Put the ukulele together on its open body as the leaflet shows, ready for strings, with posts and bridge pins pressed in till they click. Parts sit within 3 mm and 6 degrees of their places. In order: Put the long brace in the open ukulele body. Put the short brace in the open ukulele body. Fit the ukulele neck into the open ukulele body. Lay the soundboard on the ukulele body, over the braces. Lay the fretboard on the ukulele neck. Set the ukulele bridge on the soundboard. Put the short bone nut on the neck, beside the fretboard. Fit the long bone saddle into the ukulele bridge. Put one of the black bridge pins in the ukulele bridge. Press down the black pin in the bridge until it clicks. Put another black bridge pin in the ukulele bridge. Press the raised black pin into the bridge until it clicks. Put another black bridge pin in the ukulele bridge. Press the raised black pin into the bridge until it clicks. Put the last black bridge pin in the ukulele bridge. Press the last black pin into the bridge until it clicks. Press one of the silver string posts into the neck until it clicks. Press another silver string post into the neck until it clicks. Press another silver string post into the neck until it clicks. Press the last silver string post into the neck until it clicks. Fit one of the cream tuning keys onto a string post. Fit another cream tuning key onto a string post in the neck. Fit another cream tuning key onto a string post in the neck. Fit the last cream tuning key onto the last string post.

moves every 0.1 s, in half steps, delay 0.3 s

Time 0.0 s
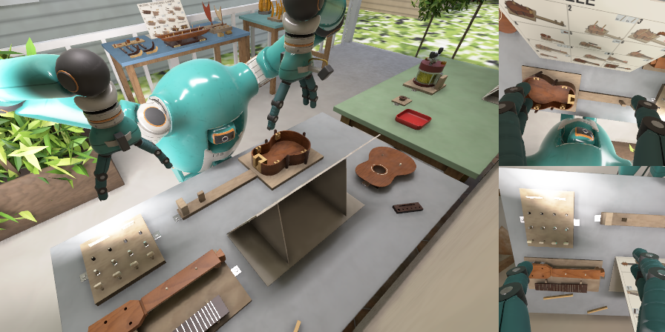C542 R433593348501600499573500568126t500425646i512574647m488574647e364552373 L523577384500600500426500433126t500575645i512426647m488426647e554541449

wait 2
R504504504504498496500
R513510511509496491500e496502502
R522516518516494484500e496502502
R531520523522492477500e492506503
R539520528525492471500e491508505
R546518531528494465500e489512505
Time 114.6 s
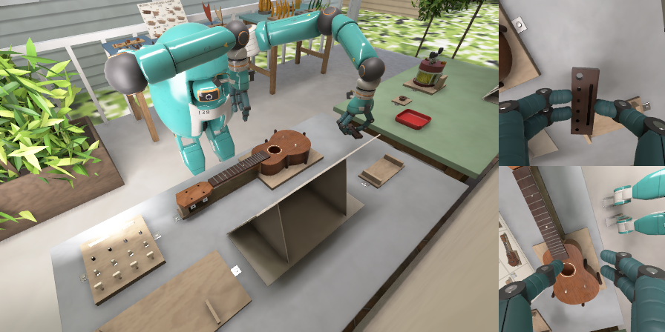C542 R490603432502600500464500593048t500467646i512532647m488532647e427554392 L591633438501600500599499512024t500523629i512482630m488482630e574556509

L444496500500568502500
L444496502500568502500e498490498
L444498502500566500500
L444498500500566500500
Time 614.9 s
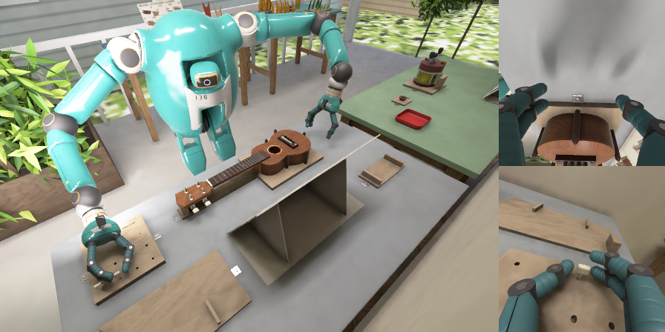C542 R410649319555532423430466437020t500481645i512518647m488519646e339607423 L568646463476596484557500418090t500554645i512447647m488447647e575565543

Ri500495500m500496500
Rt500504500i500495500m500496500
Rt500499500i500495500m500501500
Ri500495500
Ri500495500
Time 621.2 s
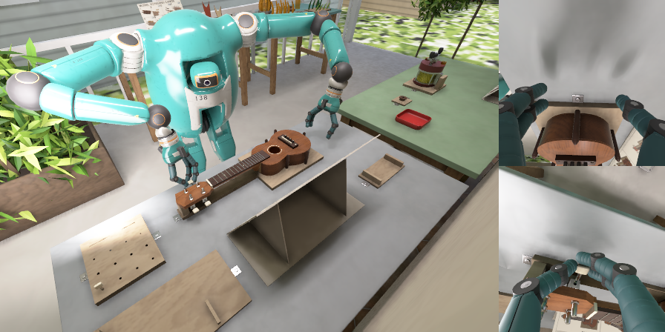C542 R443647395523595478553507585005t500486645i512501645m488514646e361564395 L568646463476596484557500418090t500554645i512447647m488447647e575565543

hold
hold
hold
R503500494
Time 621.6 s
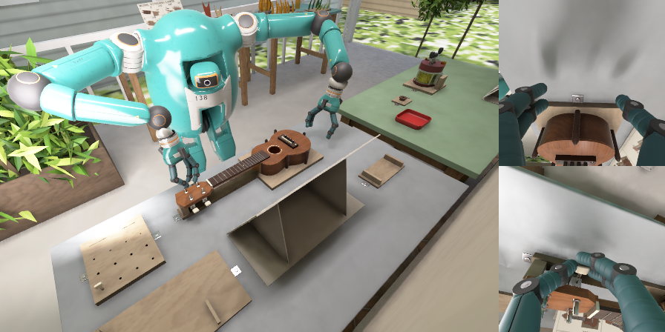C542 R444647394523595478553507585005t500486645i512501645m488515646e362564395 L568646463476596484557500418090t500554645i512447647m488447647e575565543

R507500489
R509500489e510494497
R507500489
hold
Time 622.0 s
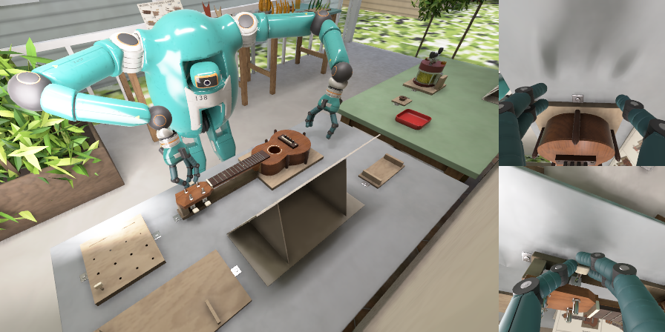C542 R444647393523595478553507585005t500486645i512501645m488515646e363564395 L568646463476596484557500418090t500554645i512447647m488447647e575565543

hold
R500500500
hold
Rt500503499m500496499
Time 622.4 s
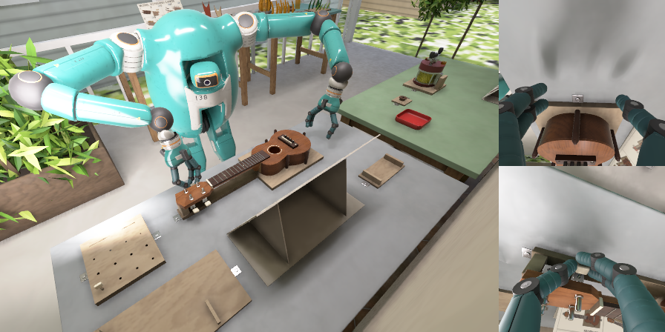C542 R446647391523595478553507585005t500486645i512501645m488515646e364563394 L568646463476596484557500418090t500554645i512447647m488447647e575565543

Rt500501500m500499500
Rt500499500i500501500m500501500
Rt500498500i500503500m500502500
Rt500496500i500504500m500503500
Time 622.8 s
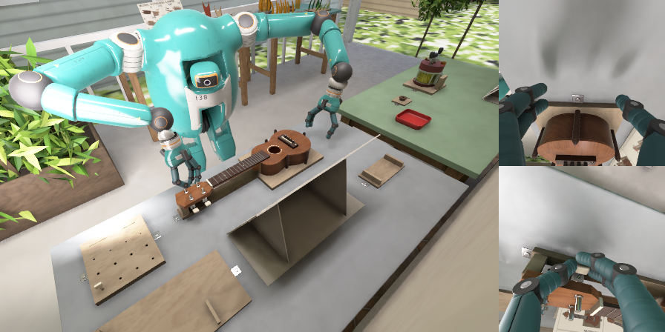C542 R446647391523595478553507585005t500486645i512501645m488515647e364563394 L568646463476596484557500418090t500554645i512447647m488447647e575565543

Rt500495500i500505501m500504500
Ri500513501
Rt500499500i500513502m500500499
Ri500511501m500499500
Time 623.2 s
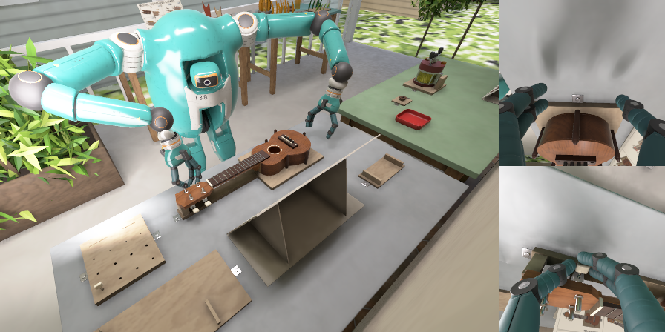C542 R446647391523595478553507585011t500482645i512503645m488518647e364563394 L568646463476596484557500418090t500554645i512447647m488447647e575565543

hold
hold
hold
R500484500
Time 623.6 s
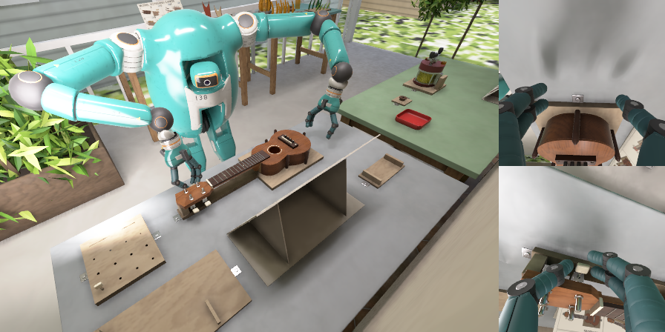C542 R446647391523595478553507585020t500480645i512516646m488519647e364563394 L568646463476596484557500418090t500554645i512447647m488447647e575565543

R502466500
R504448498498496500500
R505438493496490502500
R509436487488476503500
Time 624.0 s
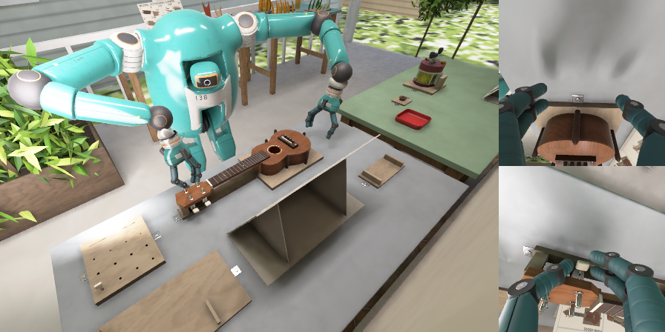C542 R446645391523595478553507585021t500480645i512518646m488518647e364562395 L568646463476596484557500418090t500554645i512447647m488447647e575565543

R512442481478460505500
R507460473471448507500
R503476470469444508500
R496490466467442510500
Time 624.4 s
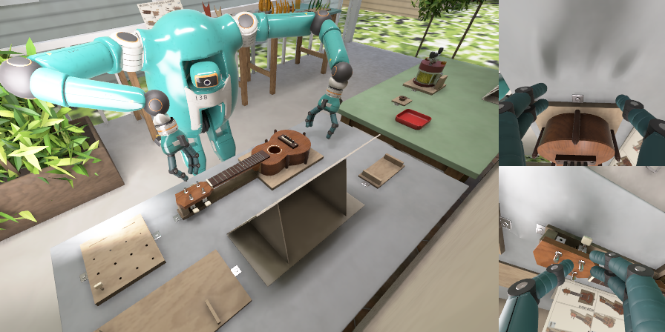C542 R447632389525593475541514590021t500480645i512518646m488518647e362556396 L568646463476596484557500418090t500554645i512447647m488447647e575565543

R492496463465444512500
R485502459463446514500
R479508456461446515500
R472512451462446516500e470494518
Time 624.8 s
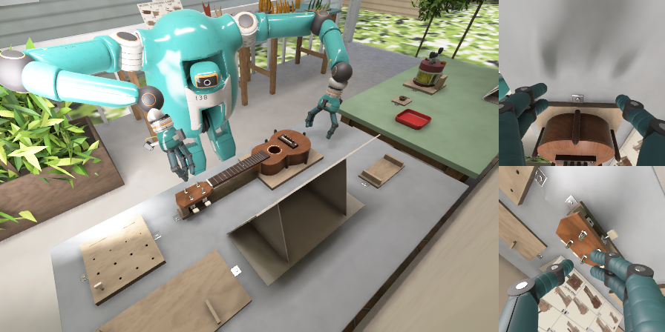C542 R448627382531588464499538592021t500480645i512518646m488518647e359552398 L568646463476596484557500418090t500554645i512447647m488447647e575565543

R464514448460450519500e470492520
R459514444460450521500
R455516441458452523500
R451520439458454523500
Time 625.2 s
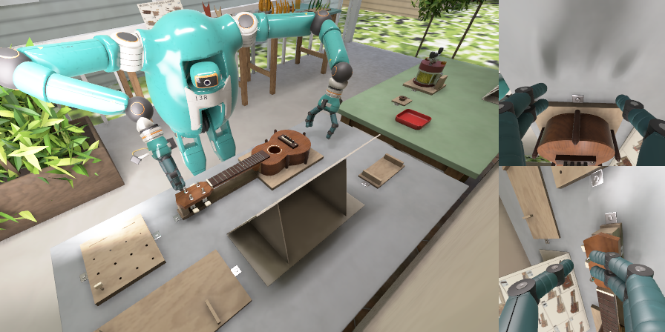C542 R443629371538580454459559569021t500480645i512518646m488518647e353552401 L568646463476596484557500418090t500554645i512447647m488447647e575565543

R447520440456454523500
R443520438457456527500
R443518438457460527500
R442518436455460527500
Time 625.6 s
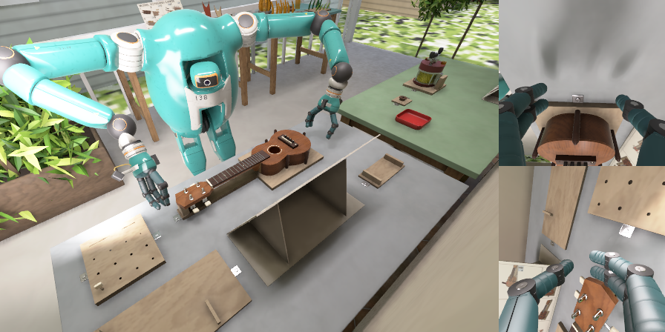C542 R433632358543571444430565528021t500480645i512518646m488518647e346552405 L568646463476596484557500418090t500554645i512447647m488447647e575565543

R442520436453462530500
R442518436453464532500
R445516440454466534500
R449516443452468534500
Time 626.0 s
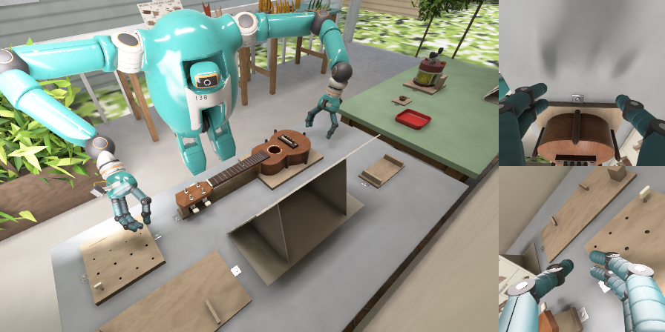C542 R420636344548560436415550483021t500480645i512518646m488518647e341553409 L568646463476596484557500418090t500554645i512447647m488447647e575565543

R453518443452468534500
R455518445452472534500
R458516447454476534500
R469514457461480529500
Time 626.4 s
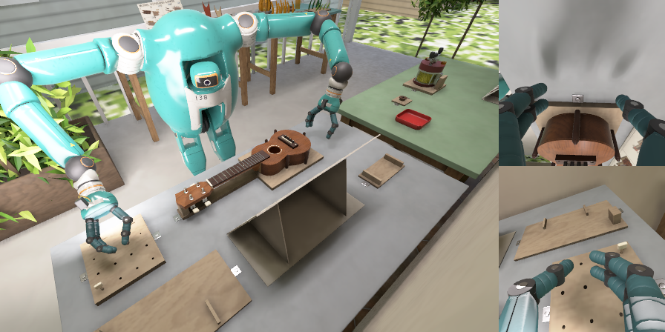C542 R408639330551548429415515449021t500480645i512518646m488518647e339559410 L568646463476596484557500418090t500554645i512447647m488447647e575565543

R480512468469484524500
R487510475476490517500
R490510481485494512500
R495508491
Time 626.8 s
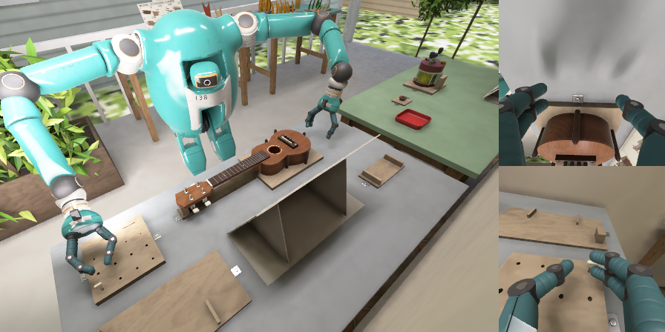C542 R400643320554537424426478436021t500480645i512518646m488518647e340568409 L568646463476596484557500418090t500554645i512447647m488447647e575565543

R500502496498500502500
hold
hold
R505508493500500498500e511506493
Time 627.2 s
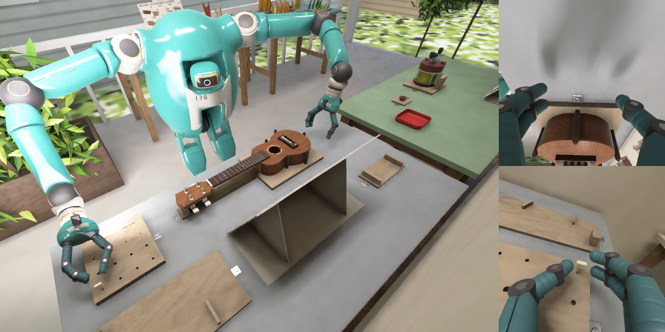C542 R398644316554534423431466436021t500480645i512518646m488518647e341572408 L568646463476596484557500418090t500554645i512447647m488447647e575565543

R509516489498498496500
R511518487
R509518487
R509508487
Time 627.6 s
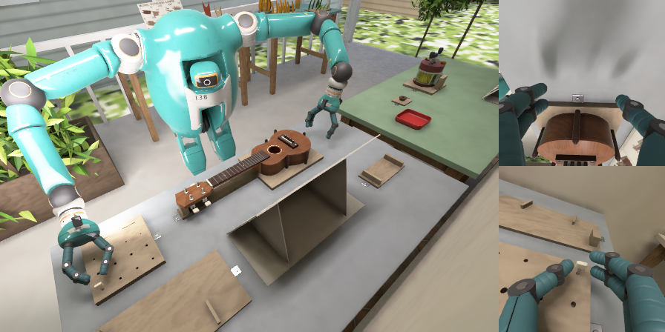C542 R399645315555533423431466436021t500480645i512518646m488518647e342572407 L568646463476596483557500418090t500554645i512447647m488447647e575565543

R509504489
hold
R502502498
hold
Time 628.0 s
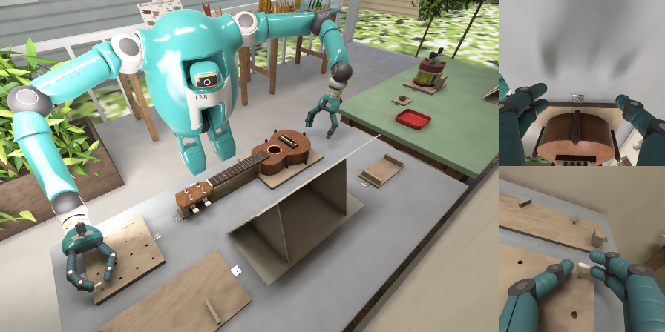C542 R401648313555532423431466436021t500480645i512518646m488518647e346577405 L568646463476596484557500418090t500554645i512447647m488447647e575565543

hold
hold
R498500498
Rt500504500i500497500m500495500
Ri500496500
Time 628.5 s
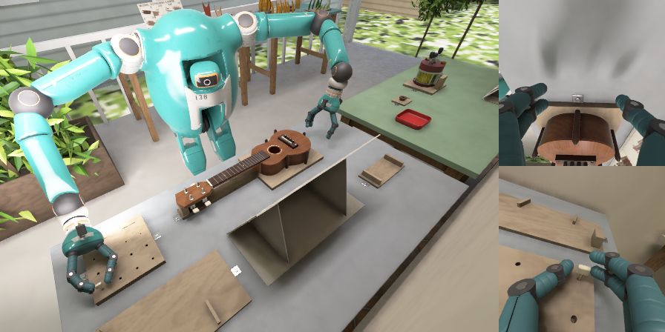C542 R402649312555533423431466436021t500480645i512518646m488518647e346577405 L568646463476596484557500418090t500554645i512447647m488447647e575565543

Rt500504500i500496500m500494500
Rt500505500i500496500m500494499
Rt500499500i500496500m500499499
Rt500499500i500496500
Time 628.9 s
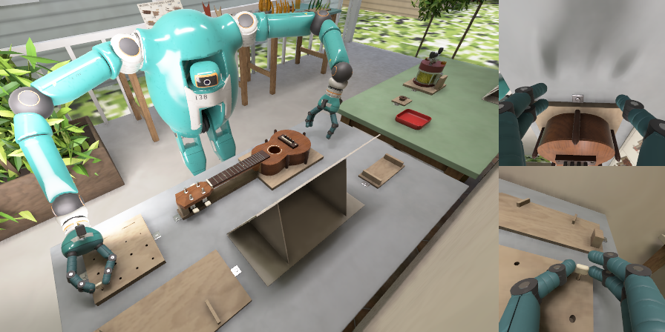C542 R401649312555533423431466436015t500483645i512515646m488515647e346577405 L568646463476596484557500418090t500554645i512447647m488447647e575565543

Ri500496500
Ri500496500
Ri500496500
Ri500495500
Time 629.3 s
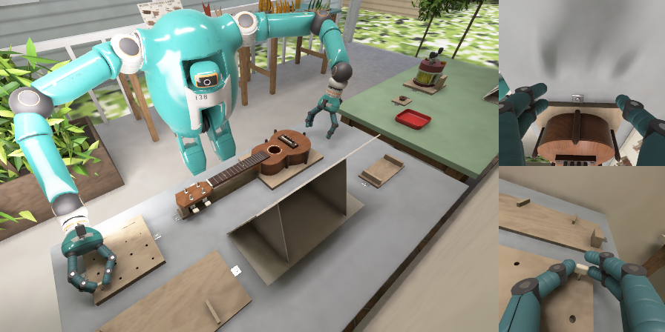C542 R402649312555533423431466436013t500483646i512511646m488515647e346577405 L568646463476596484557500418090t500554645i512447647m488447647e575565543

Rt500502499i500500499
Rt500505498i500499499m500497499
Rt500506498i500499499m500496499
hold
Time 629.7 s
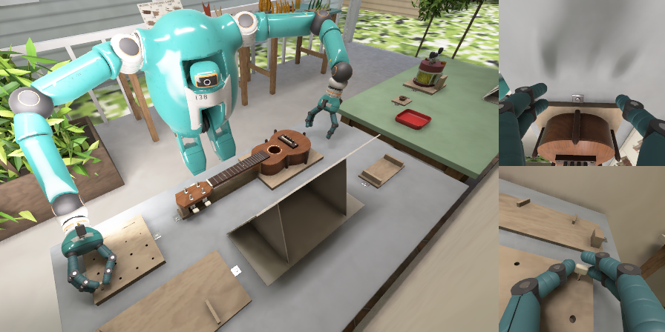C542 R402649312555533423431466436011t500483646i512506646m488515646e346577405 L568646463476596484557500418090t500554645i512447647m488447647e575565543

Rm500495498
Ri500499500m500494498
hold
R500498500
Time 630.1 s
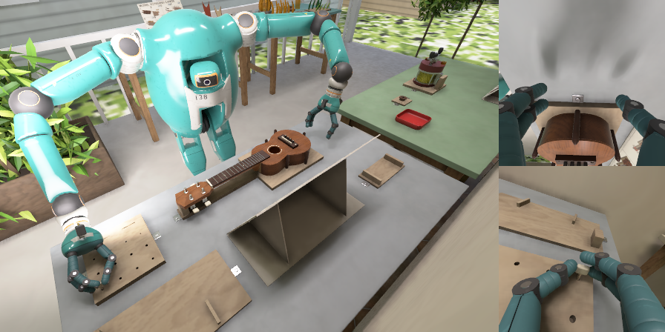C542 R402649312555533423431466436008t500486645i512506645m488515647e346577405 L568646463476596484557500418090t500554645i512447647m488447647e575565543

R500486500
R500474500500502498500
R507470505505504493500
R515472510515506488500
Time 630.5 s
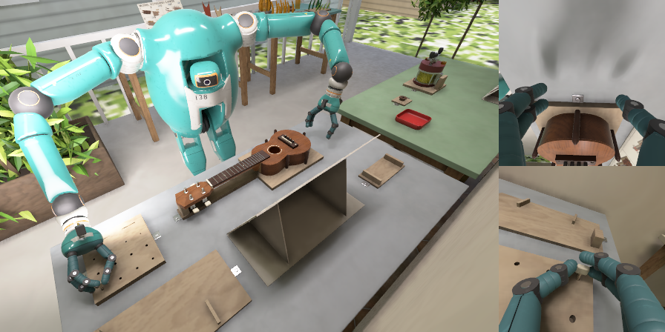C542 R401648312555533423431466436007t500486645i512505645m488515647e346577405 L568646463476596484557500418090t500554645i512447647m488447647e575565543

R524474515528512481500
R529474523537518472500
R534474530544522465500
R537476538548526462500
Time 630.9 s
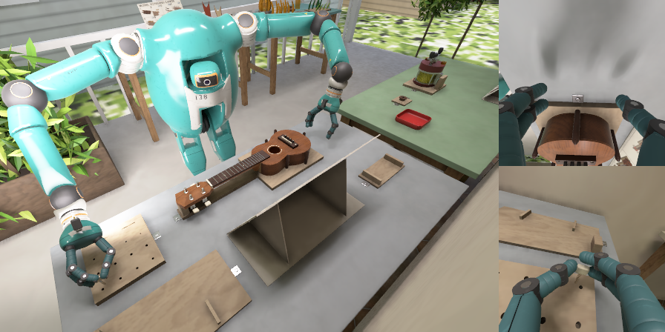C542 R404642313554535424426476437007t500486645i512505645m488515647e344573406 L568646463476596484557500418090t500554645i512447647m488447647e575565543

R535478542550528464500
R533480544550530464500
R530482549548534464500
R528486553548536466500
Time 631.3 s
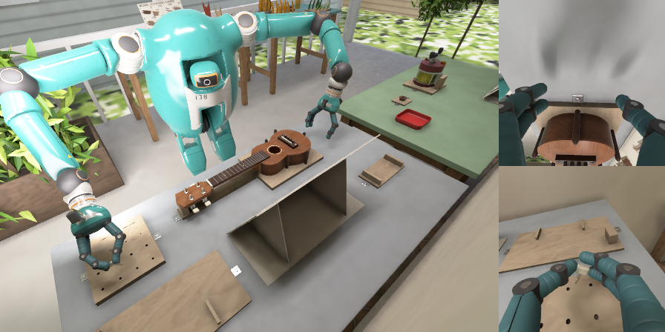C542 R411637321552546428415517450007t500486645i512505645m488515647e343564407 L568646463476596484557500418090t500554645i512447647m488447647e575565543

R527486555549538468500
R525488560547540470500
R523488564545542471500
R522490568545542471500m500493498
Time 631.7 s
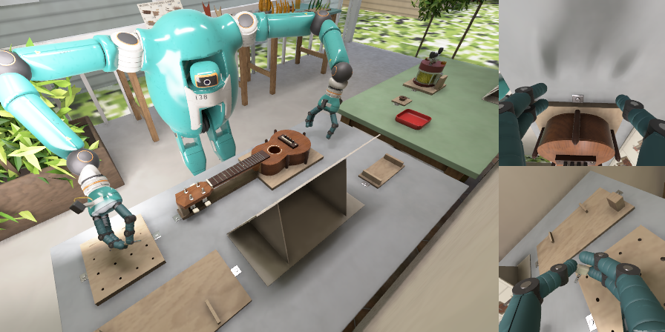C542 R418633332548558435416553485007t500486645i512505645m488515647e344554407 L568646463476596484557500418090t500554645i512447647m488447647e575565543

R522492570545544473500
R520492570543546475500
R518492568541548475500
R518494568542548477500
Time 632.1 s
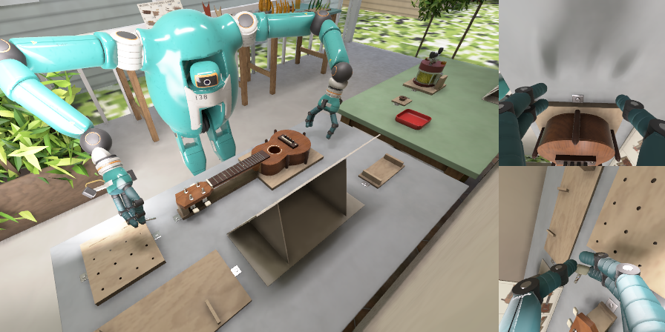C542 R423631347543569442433568531007t500486645i512505645m488515647e344548409 L568646463476596484557500418090t500554645i512447647m488447647e575565543

R518498568542550479500
R516500567540552479500
R515500563538552482500
R515504559536554484500
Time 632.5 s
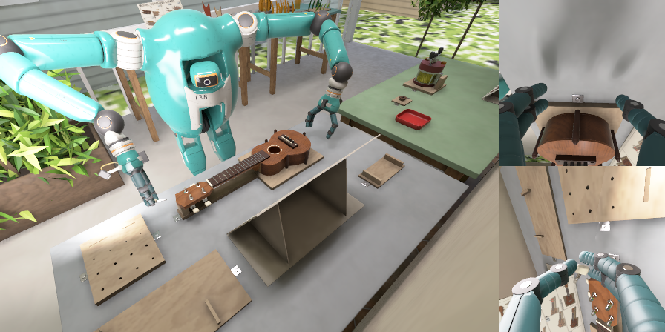C542 R426630363538579451465561571007t500485645i512505645m488514647e343546410 L568646463476596484557500418090t500554645i512447647m488447647e575565543

R517510556537556486500e526498481
R516518554535556486500
R516528551533556488500
R513538545531554490500
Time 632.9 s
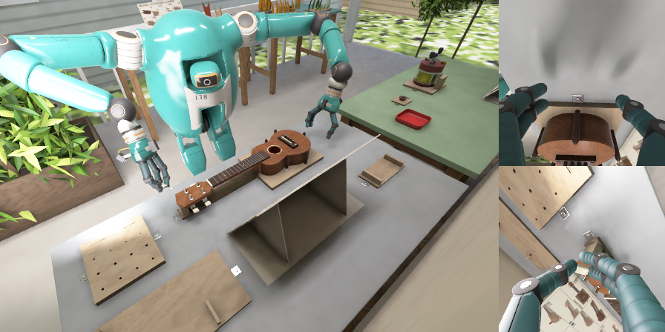C542 R429631377531587461506539592007t500485645i512505645m488514647e345546408 L568646463476596484557500418090t500554645i512447647m488447647e575565543

R512550533523540493500
R508556521514524496500
R505550511506512499500
R503536506502506500500
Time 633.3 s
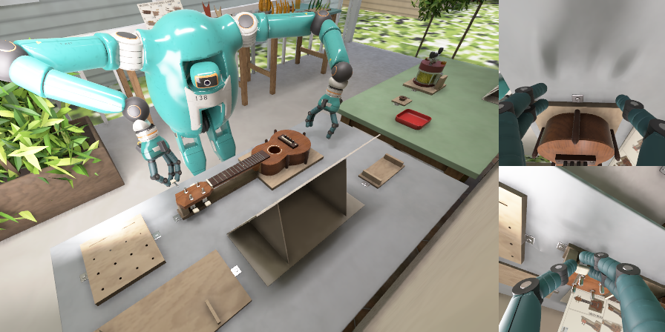C542 R433638387525592472546515588007t500485645i512505645m488514647e351548403 L568646463476596484557500418090t500554645i512447647m488447647e575565543

R500518502
hold
hold
R502500498504496500500
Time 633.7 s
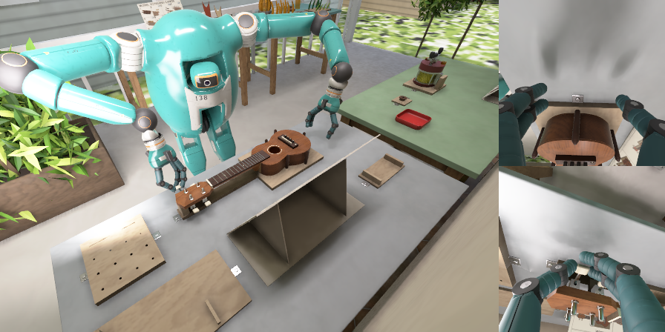C542 R434648390524593473554510584007t500485645i512505645m488514647e356554399 L568646463476596484557500418090t500554645i512447647m488447647e575565543

R505498493506494499500
hold
R502500498500498500500
R500500500500498500500
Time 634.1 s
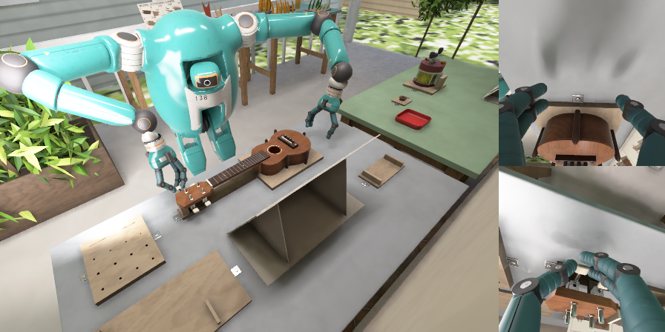C542 R434648389524594476552509585007t500485645i512505645m488514647e356554399 L568646463476596484557500418090t500554645i512447647m488447647e575565543

hold
hold
hold
R502500498
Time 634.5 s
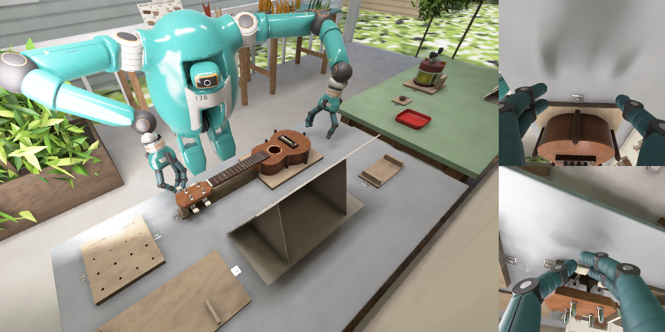C542 R434648389525594477551508586007t500485645i512505645m488514647e357554399 L568646463476596484557500418090t500554645i512447647m488447647e575565543

R506500495
R505500493
R505500493
hold
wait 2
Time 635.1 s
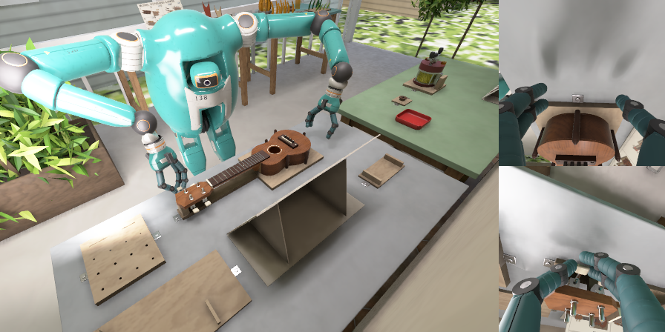C542 R435648388525594477551508586007t500485645i512505645m488514647e357554398 L568646463476596484557500418090t500554645i512447647m488447647e575565543

R504500496
R507500489
R509498487
R509498491
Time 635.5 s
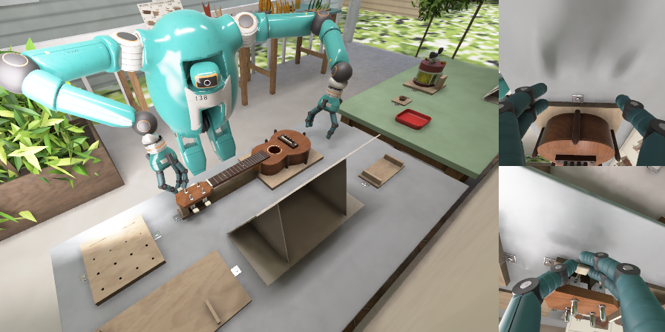C542 R435648387525594477551508586007t500485645i512505645m488514647e358554398 L568646463476596484557500418090t500554645i512447647m488447647e575565543

R506500495
hold
hold
hold
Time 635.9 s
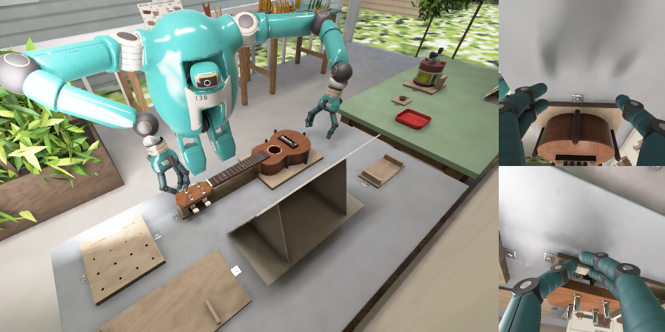C542 R437647385525594477551508586007t500485645i512505645m488514647e359554397 L568646463476596484557500418090t500554645i512447647m488447647e575565543

hold
Rt500501500m500496499
Rt500500499m500499500
Rt500499500i500502500m500502500
Rt500497500i500503500m500503500
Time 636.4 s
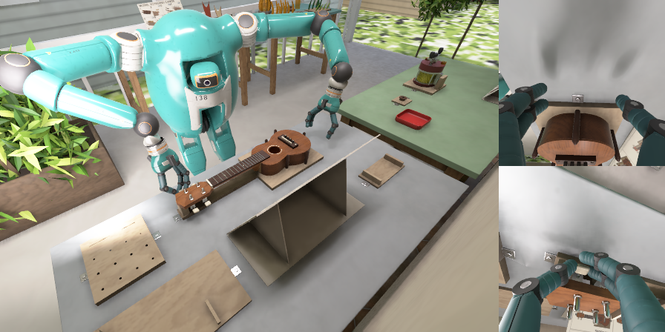C542 R437647385525594477551508586007t500485645i512505645m488514647e359554397 L568646463476596484557500418090t500554645i512447647m488447647e575565543

Rt500496500i500505500m500504500
Rt500496500m500504500
Rt500499500i500510501m500501500
hold
